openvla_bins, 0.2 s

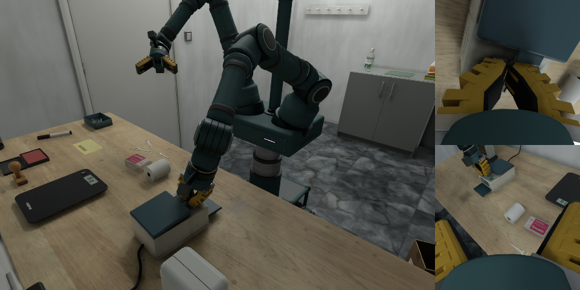R -219 -265 935, 6 75 -66, -100 3 -6, 87. L -67 133 665, -30 76 57, -80 -53 29, 0. Camera 511, 0 -89 -46

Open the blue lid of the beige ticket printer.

128 128 128 128 128 128 254 130 122 129 121 152 130 1
